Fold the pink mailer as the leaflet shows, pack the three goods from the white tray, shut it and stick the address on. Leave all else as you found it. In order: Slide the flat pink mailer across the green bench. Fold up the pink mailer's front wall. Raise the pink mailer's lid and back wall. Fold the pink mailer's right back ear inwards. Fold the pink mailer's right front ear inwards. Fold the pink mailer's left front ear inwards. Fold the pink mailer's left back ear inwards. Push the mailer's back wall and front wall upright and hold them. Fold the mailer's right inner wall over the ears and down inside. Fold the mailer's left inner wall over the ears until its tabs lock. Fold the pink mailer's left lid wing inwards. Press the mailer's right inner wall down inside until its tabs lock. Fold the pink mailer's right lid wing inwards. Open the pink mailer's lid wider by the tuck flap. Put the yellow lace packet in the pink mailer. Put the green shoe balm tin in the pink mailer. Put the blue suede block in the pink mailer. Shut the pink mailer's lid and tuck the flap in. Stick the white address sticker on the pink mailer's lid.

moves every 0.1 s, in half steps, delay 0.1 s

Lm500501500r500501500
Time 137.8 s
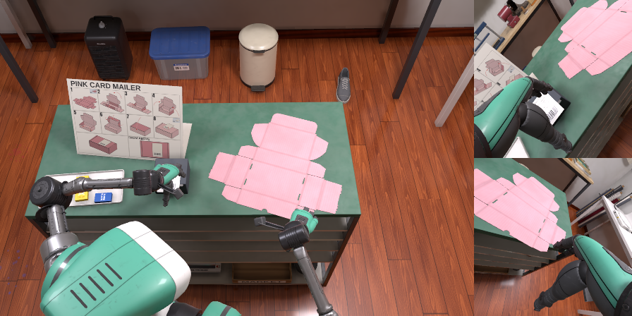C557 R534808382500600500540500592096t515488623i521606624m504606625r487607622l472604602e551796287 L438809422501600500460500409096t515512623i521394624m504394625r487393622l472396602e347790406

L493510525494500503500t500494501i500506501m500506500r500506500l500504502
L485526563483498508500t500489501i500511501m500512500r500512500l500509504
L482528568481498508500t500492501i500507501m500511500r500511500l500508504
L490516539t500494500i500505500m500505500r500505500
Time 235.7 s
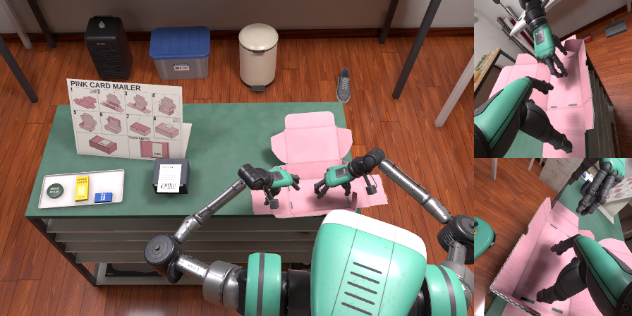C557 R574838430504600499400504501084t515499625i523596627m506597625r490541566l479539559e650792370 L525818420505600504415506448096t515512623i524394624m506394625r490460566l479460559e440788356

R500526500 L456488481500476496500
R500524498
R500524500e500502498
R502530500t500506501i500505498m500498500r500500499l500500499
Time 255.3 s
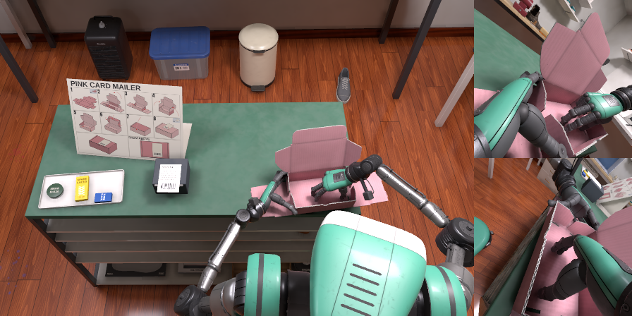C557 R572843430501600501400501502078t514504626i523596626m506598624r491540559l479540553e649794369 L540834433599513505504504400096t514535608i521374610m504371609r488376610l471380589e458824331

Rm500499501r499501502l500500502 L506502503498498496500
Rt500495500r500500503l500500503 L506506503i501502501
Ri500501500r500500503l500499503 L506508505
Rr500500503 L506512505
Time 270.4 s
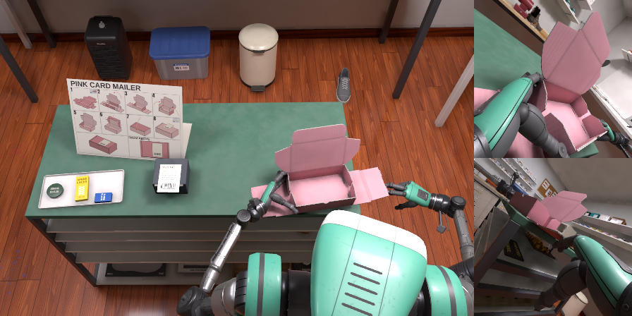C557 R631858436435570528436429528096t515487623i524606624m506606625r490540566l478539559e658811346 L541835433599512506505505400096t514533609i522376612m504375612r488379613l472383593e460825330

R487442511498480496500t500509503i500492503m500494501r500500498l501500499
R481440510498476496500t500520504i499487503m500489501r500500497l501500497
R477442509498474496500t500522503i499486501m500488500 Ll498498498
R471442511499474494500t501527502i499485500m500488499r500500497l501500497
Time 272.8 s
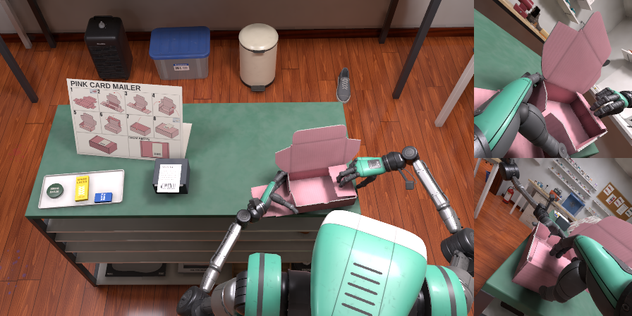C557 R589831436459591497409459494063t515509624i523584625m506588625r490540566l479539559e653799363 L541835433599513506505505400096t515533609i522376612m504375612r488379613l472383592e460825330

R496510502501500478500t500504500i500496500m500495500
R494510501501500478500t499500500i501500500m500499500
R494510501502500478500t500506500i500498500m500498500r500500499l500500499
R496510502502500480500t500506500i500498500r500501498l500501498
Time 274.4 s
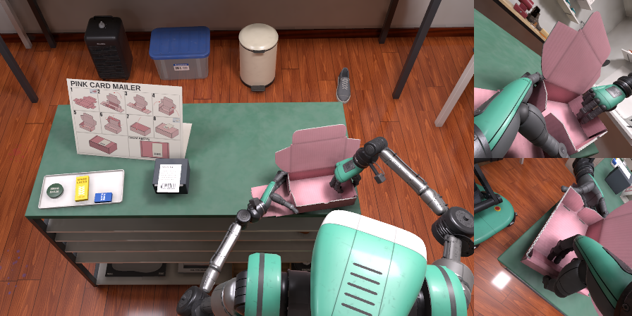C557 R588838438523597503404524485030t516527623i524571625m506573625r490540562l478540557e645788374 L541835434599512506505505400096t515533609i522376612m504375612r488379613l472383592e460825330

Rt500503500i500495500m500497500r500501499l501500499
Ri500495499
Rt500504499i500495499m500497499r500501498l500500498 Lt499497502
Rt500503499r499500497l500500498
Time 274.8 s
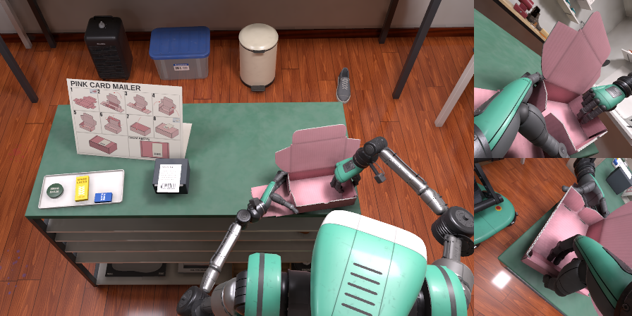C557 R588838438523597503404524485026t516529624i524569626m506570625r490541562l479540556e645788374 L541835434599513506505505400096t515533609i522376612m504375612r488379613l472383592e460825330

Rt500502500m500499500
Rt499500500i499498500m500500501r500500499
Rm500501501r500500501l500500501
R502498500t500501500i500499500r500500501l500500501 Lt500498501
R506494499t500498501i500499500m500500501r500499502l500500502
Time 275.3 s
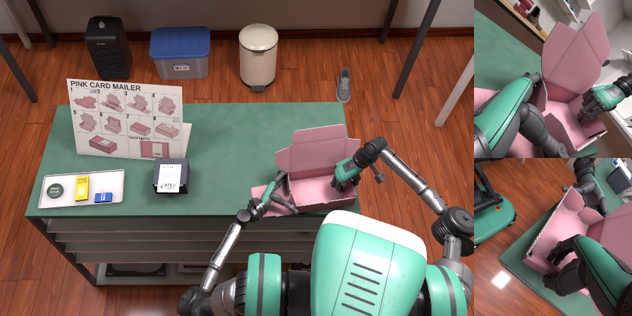C557 R588838438523597504404524485026t515528624i524569626m506569625r490541560l478540554e645788374 L541835433599512506505504400096t514533610i522376612m504375612r488379613l472383592e460825330

R506494499500498498500m500495500r500499506l501499505
hold
Rt500506499i500495499m500497499r500500503
Rt500508498m500497498r500501499l500500499
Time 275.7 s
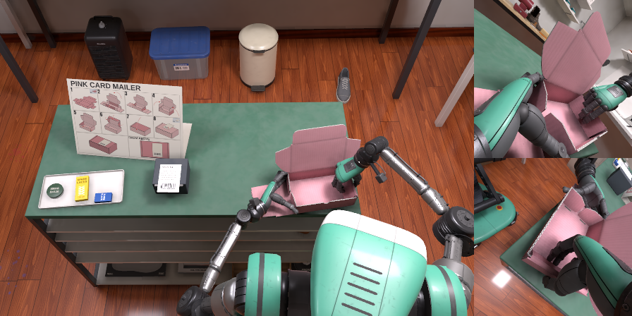C557 R588837437524597504404524484028t515526625i524569626m506569626r490540565l479539559e646787374 L541835433599512506505504400096t514533609i522376612m504375612r488379613l472383592e460825330

Rt500509498i499495499m500496498r500500498
R502500502i499495499r500500497l500500498
Rt500506499i499494499l500501498
Rt501507498m500496499r500501498l501501498
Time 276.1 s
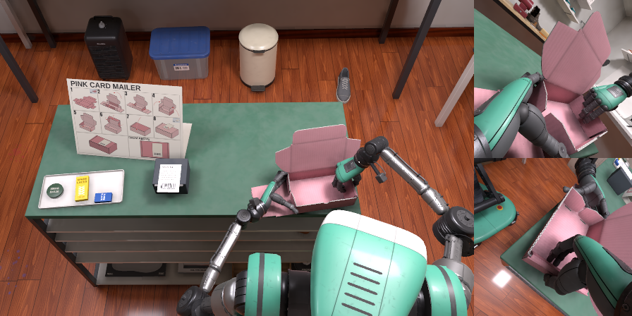C557 R589837437524597504404524484020t515532624i523567625m506567625r490540564l478539558e646787374 L541835433599513506505504400096t514533609i522376612m504375612r488379613l472383592e460825330

Rt501508498i500494499m500496499r500501498l501501498
Rt501510497i499494498m500496499r500501498l500501498
Rt501511497i499494498m500496499r500501498
Rt501512496i499494498l500500498
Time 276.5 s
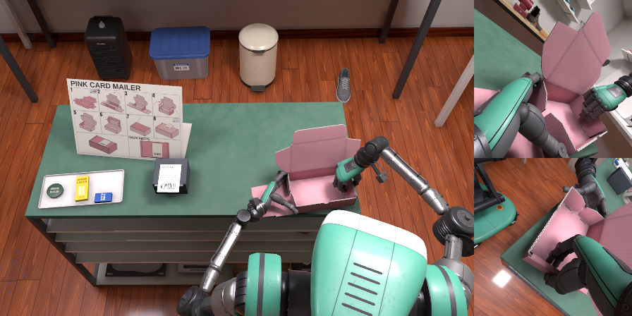C557 R589837438524597504404524485016t516533624i524564625m506564624r490541561l479540555e646787374 L541835433599513506505504400096t514533609i522376612m504375612r488379613l472383592e460825330

Rt501513496m500497499r500500498
Rt501513496i500494499m499497499
Rt501514496m499496499r500500498l500501499
Rt501514495i499494498
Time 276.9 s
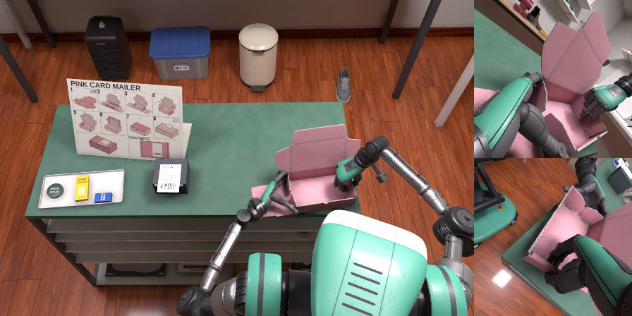C557 R589837438524597504404525485012t516535623i523561624m506562624r490542559l479540553e646787374 L541835433599513506505504400096t514533609i522376612m504375612r488379613l472383592e460825330

Rt500506498i499498499m500499500l500500499
Rt500499500i500502500m501502500r500500501l500499501
Rt500498500m501503500l500499501
Rt500497501i501504501m500503502r500499503l501499503
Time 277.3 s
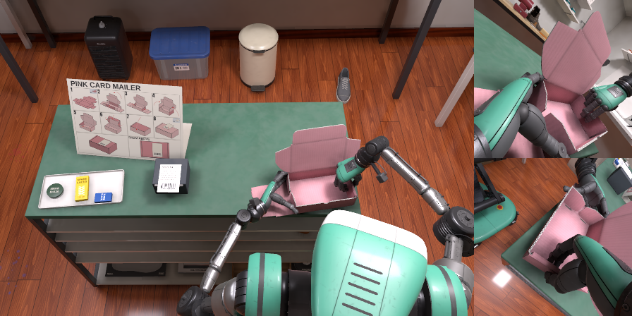C557 R589837438524597504404525485011t516535623i523560624m506560624r490542558l478541553e646787374 L541835433599513506505504400096t514533609i522376612m504375612r488379613l472383592e460825330

Rt500511497i500497500m500497500r500499506l501499505
Rt502523492i499491498m499491497r500499503l501500502
Rt503531487i498486495m499486494r499501498l500501499
Rt503528488r500500497
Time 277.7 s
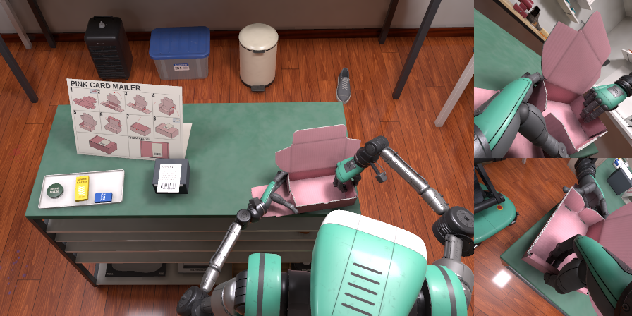C557 R589837438524597504404525485012t516534624i523561625m506560624r490540563l479539557e646787374 L541835433599513506505504400096t514533609i522376612m504375612r488379613l472383592e460825330

Rt503526488i498490496r500500497l500500498 Lt501498502l498499499
Rr500501497l500501498
Ri499491497r500501497
Rl500501498
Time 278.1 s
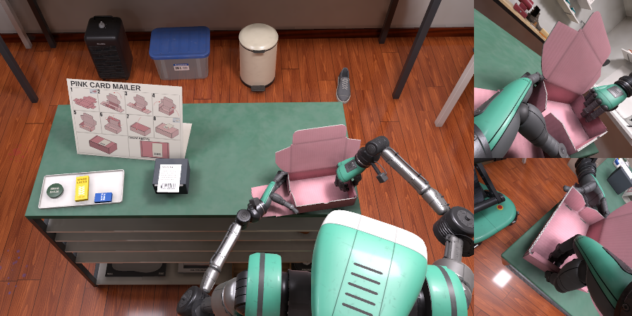C557 R589837438524597504404525485005t516538623i522557623m505557623r490541559l478540554e646787374 L541835433599513506505504400096t514533610i522376612m504375612r488379613l472383592e460825330

Rr500501498l500501498
hold
hold
R498502502498500514500t502523490i498492497m500493497
R502504502495500528500t501518493i499495498m500496499
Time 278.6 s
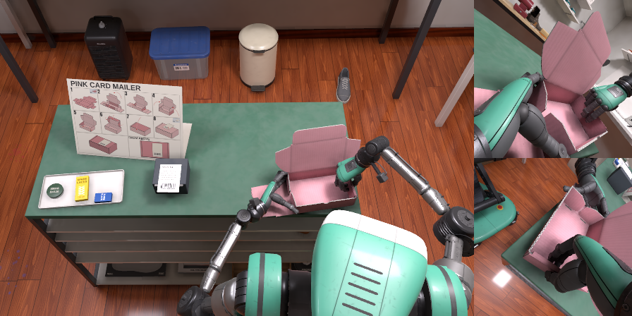C557 R589837438524597504404525485005t516538623i523557624m505557623r490543556l478542551e646787374 L541835433599513506505505400096t515533610i522376612m504375612r488379613l472383593e460825330

R506508503494500536500t501514495i499497499m501498500
R506510503494500534500t500511497i500498500m500499500
R504516500496500522500t500508498i500499500
R500522500t500506498m500499499
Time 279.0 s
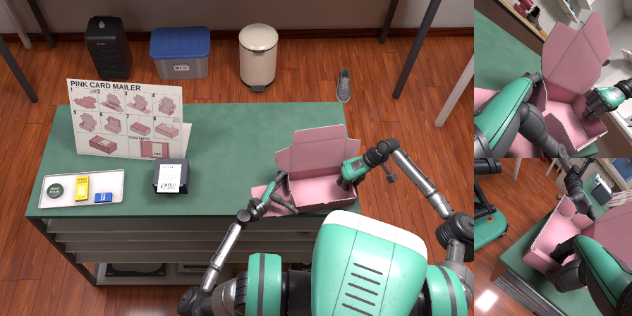C557 R590837438504600501401504484005t516538623i523558624m506558624r490543556l478542551e648791371 L541835433599513506505505400096t515533610i522376612m504375612r488379613l472383592e460825330

R498526500t500505498
R498528500t500505498i499499499m501500500 Ll499499499
R500534500t500505499i499500500m500501501 Lt500498501
R502538500i500501500
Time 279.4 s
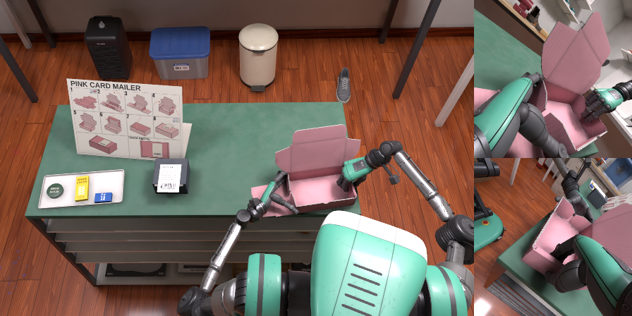C557 R590838438500600501401500484007t515536623i523558624m506558623r490543554l478542551e648792370 L541835433599512505505505400096t515533610i522376612m504375612r488379613l472383592e460825330

R502542500
R504546500t500506498
R504546498
R506546499t500507498l501499501 L504512502
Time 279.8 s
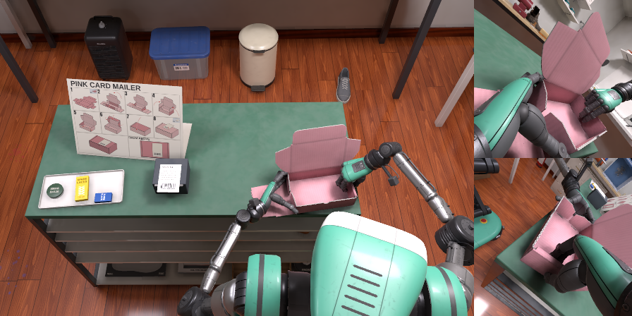C557 R589839438499600504401500484010t516534624i523559624m506559624r490543552l478542551e648793370 L541835433599512505505505400096t515532610i522376612m504375612r488379613l472383592e460825330

Lr500501501
Ri500501500r499500505
hold
Lt499498501
hold
hold
Lr500502501
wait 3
Li500505503l498499499
Rt500511497i500498500m500498499r500500506
R508538499t501521493i499493498m500494497l501500501
R508532499t503530487i498489496m499490495 Lt500499501i500504502l499499499
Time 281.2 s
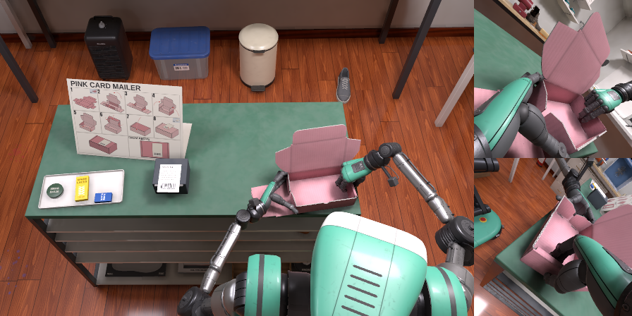C557 R589839438500600504401500484011t516533624i523559624m506558624r490542552l478541552e648793370 L541835433599512505505505400096t514532610i522376612m504375612r488380613l471383592e460825330

R506528499r500500504l500500499 Lt500499500i500501501r500501500l500499500
R504526498t503530487i499491497m499492497 Lt500500499i500499499m500499499r500499499
R504524498r500501503 Lt500501499i500498499m500498499r500498499l500498499e528518485
L504510502t500502498i500498498m500497497r500497498l499497498e545528479
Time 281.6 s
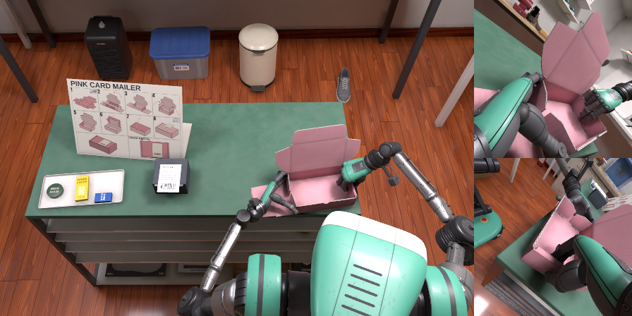C557 R589839438500600504401501483005t516536624i522555623m505555622r490543553l478541552e649793370 L541835433599512505505505400096t514533609i522375611m504375612r488379613l472383592e460825330

Rm500492496 Lt500502498i500498498r500497498l499497497e555534476
L504508502t500502498e557532478
L504504502e544524483
L504502504498498498500e525512491
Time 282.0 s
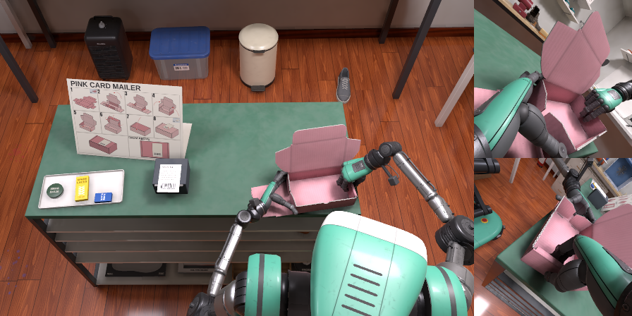C557 R589839438500600503401501483004t515536624i523555624m505554623r490543553l478541551e648793370 L541835433599512505505505400096t514535607i522372609m504372609r488376611l471380590e468830327

L502502504497494510500e486494496
L502504502496488522500l500499499
L502504502495484530500l500500501
L502500502496484532500
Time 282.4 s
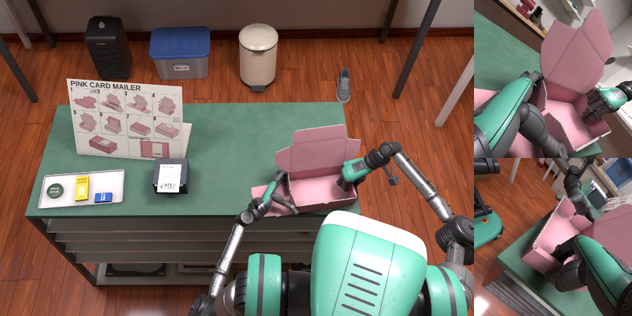C557 R589839438500600503401501483004t515536624i523555624m505554623r490543553l478541551e649793370 L541835433598520509508503400096t514536606i522372608m504372609r488376611l471379589e465829326

L500498502498488532500t500499501
L496502504497494530500l500501501
L494504503495496530500
L488502503495498530500t501498501
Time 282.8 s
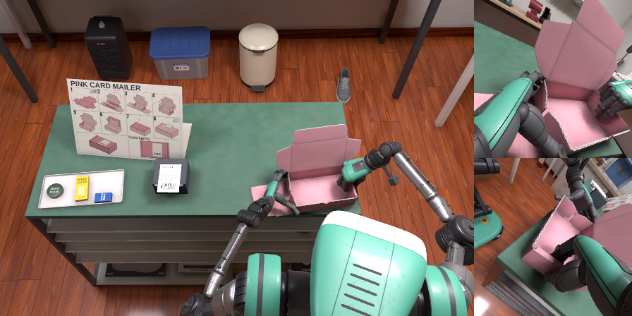C557 R589839438500600503401500484004t515536624i523555624m505555623r490543553l478541551e649793370 L540836433590541515515504401096t513536606i522372608m504372609r488376611l471380590e462827326

L466492498497498530500
L442480493497500528500t501500500i500499499m500499500r500497497l500498498
L429472490497504524500r500493494l498494493
L431470488500512520500t501502500i500499499m500498500l498494493
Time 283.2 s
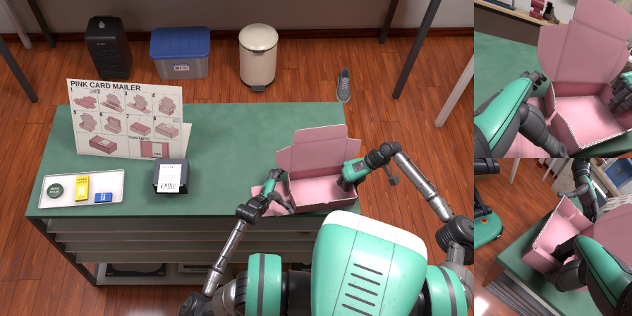C557 R589839438500600503401500484004t515536624i523555624m505555623r490543553l478541551e649793370 L533835432580558515516504401096t514535607i522372608m504372609r488375610l471381590e460825327

L433468486504522519500t500501499
L434468482508530515500t500501499
L432466482511534513500
L431466484511534513500
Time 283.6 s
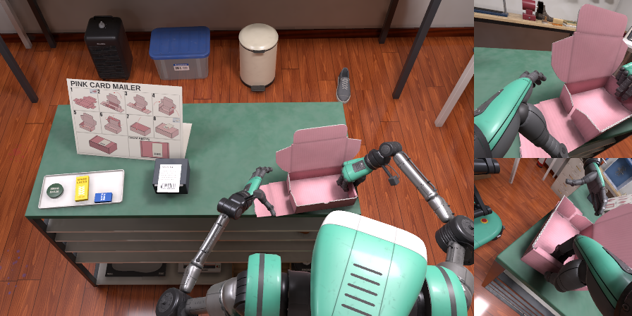C557 R589839438500600503401500484004t515536624i523555624m505555623r490543553l478541551e649793370 L519828428573568507502509400096t515536606i522371607m504370609r488369605l469375583e445812326

L445470488513532514500
L461480490517532512500
L473490493521530510500
L478494498523528509500
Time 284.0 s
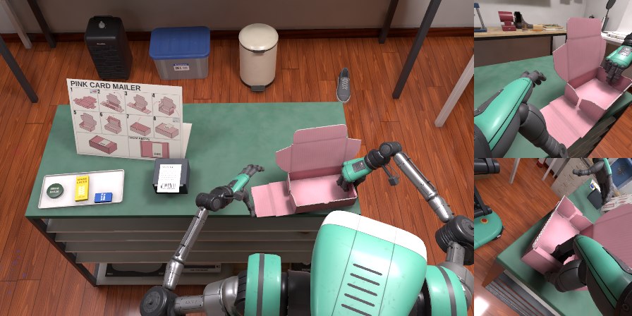C557 R589839438500600503401500484004t515536624i523555624m505555623r490543553l478541551e649793370 L507822424567575499478518404096t515536606i522371607m504370609r488369605l469375583e439803325

L482496498525528509500
L484496498525528509500
L484498498525528509500
L484498498525528509500
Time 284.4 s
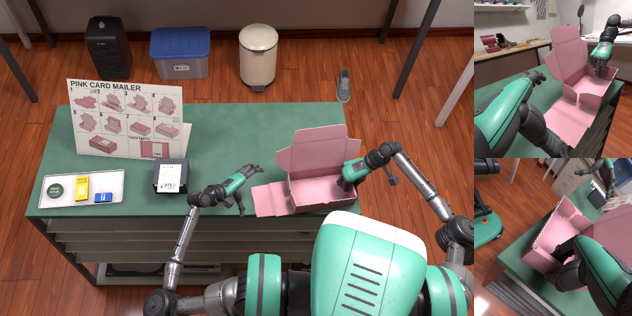C557 R589839438500600503401500484004t515536624i523555624m505554623r490543553l478541551e649793370 L503821423562579500459532415096t515536606i522371607m504370609r488369605l469375583e441806324

L484498498525528509500
L484498498523528509500
L482498500523528509500
L482498498525528509500
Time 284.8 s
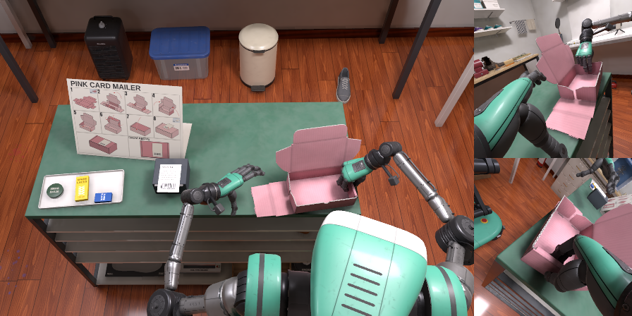C557 R589839438500600503401500484004t515536624i523555624m505555623r490543553l478541551e649793370 L499820422557582503441543431096t515536606i522371607m504370609r488369605l469375583e442808326

L484498498525528509500
L484498498525528511500
L484498498525526511500
L482500496523526509500
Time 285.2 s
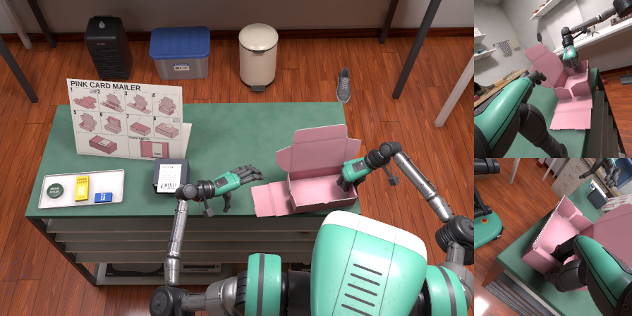C557 R589839438500600503401500484004t515536624i523555624m505555623r490543553l478541551e649793370 L496819421552585508427549453096t515536606i522371607m504370609r488369605l469375583e443809329

L482500496523528509500
L484500498523526509500
L490498501515518506500
hold
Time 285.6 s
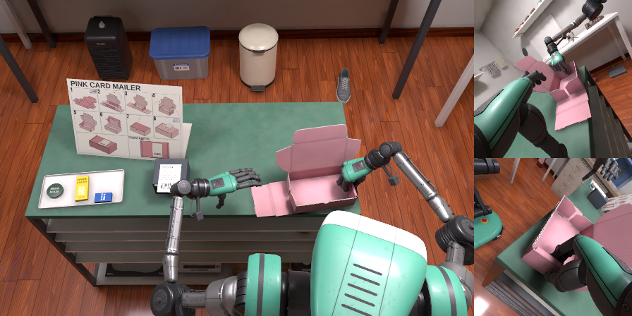C557 R589839438500600503401500484004t515536624i523555624m505554623r490543553l478541551e649793370 L492819420549586514417551477096t515536606i522371607m504370609r488369605l469375583e444809331

hold
L502502504
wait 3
L504500502
hold
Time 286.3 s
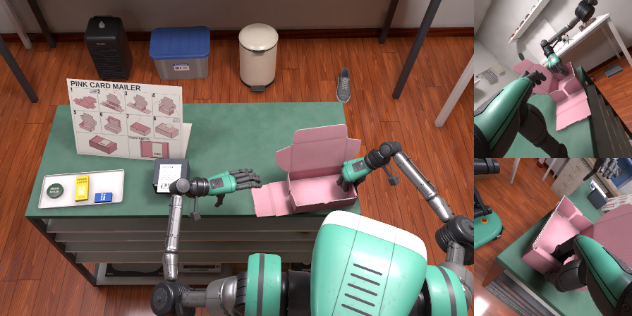C557 R589839438500600503401500484004t515536624i523555624m505554623r490543553l478541551e649793370 L491819420548586514416550481096t515536606i522371607m504370609r488369605l469375583e444809332

hold
hold
Lt500500501i500501501
Lt500495505i500506506m500503503r499508505l500501502
Lt501488511i501513512m501511509r499546510l501518516
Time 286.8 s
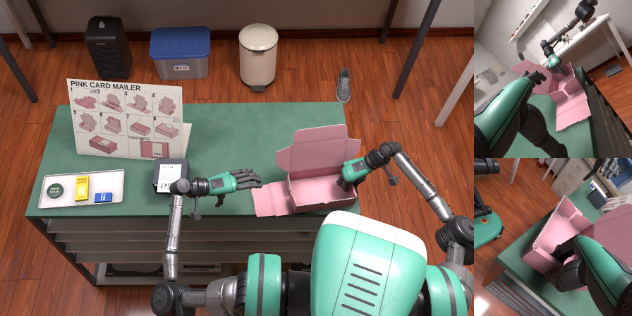C557 R589839438500600503401500484004t515536624i523555624m505554623r490543553l478541551e649793370 L492819420548586514416550481096t515536607i522371608m504370609r488369605l469375583e444809332

Lt500481514i502517513m502519514r501581488l506561519
Lt500482512i502517511m502520513r502577465l509581491
Lt502487507m501514508r501544456l508565458
Lt500493503i500507503r501513473
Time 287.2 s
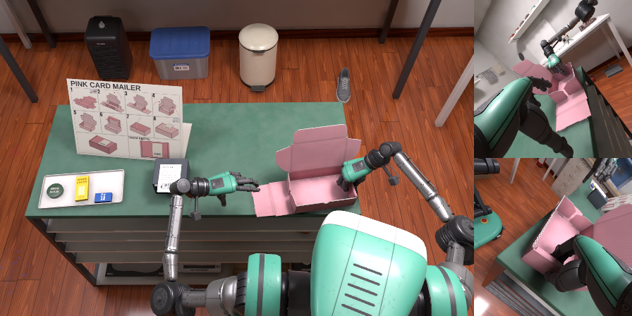C557 R589839438500600503401500484004t515536624i523555624m505554623r490543553l478541551e649793370 L492819420548586514416550481096t515517621i524389622m506389623r488454588l477449594e444809332

Lr501503487l501504481
Lr501501495l500500495
Lr500500496
Ll501500498
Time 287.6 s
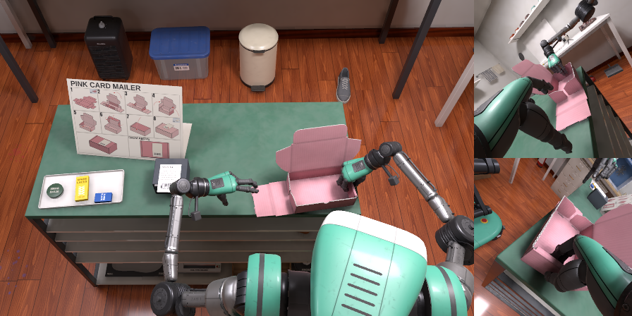C557 R589839438500600503401500484004t515536624i523555624m505554623r490543553l478541551e649793370 L492819420548586514416550481096t515512623i523394624m506393625r490460568l478461562e444809332

Ll501500499
R504522498
R506520499492502503500 L497508506
R508520499491502511500 L491524507
R510518501490502517500 L485534506498502500500
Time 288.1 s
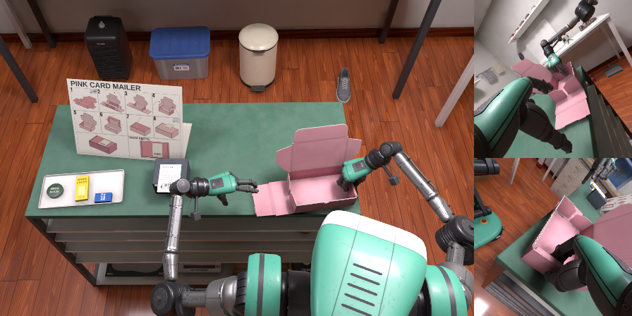C557 R590839438498600503401499484004t515536624i523555624m505555623r490543553l478541551e649793370 L491820420548586514416550481096t515512623i523394624m506393625r490460566l479461560e444809332

R510516501490500517500 L485538504
R510514501492500517500 L489532505500502500500
R510514499492500519500 L492530503
R510512499492502519500 L494526501
